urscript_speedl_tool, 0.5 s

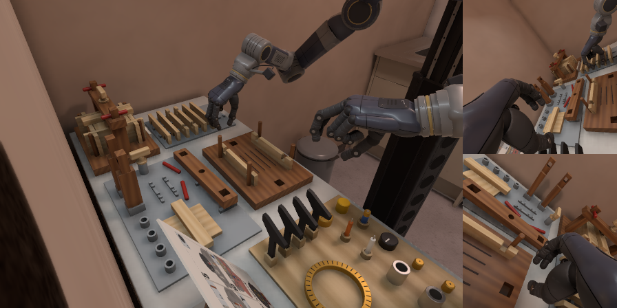R -24 447 766, -4 100 -2, -85 -5 -53, 27, tips 15 26 125, 23 67 125, 6 68 125, -10 41 64, -22 39 58. L 184 294 431, -43 88 20, 80 47 -37, 46, tips 15 -16 124, 24 -78 125, 6 -78 125, -10 -40 66, -22 -39 60. Base. Camera 549, 0 59 81, 100 0 0

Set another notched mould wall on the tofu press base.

speedl(in_tool([-0.198, 0.138, 0.032, 0.11, 0.00, -0.04]), a=5) # right
rq_move(186) # right
set_thumb([0.000, 0.002, 0.000]) # right
set_index([0.000, 0.000, 0.000]) # right
set_middle([0.000, 0.000, 0.000]) # right
set_ring([0.000, -0.002, 0.003]) # right
set_little([0.001, 0.000, 0.003]) # right
speedl(in_tool([0.000, 0.000, 0.000, 0.00, 0.00, 0.00]), a=5) # left
rq_move(131) # left
set_thumb([0.000, 0.000, 0.000]) # left
set_index([0.000, 0.000, 0.000]) # left
set_middle([0.000, 0.000, 0.000]) # left
set_ring([0.000, 0.000, 0.000]) # left
set_little([0.000, 0.000, 0.000]) # left
set_base([0.000, 0.000, 0.000])
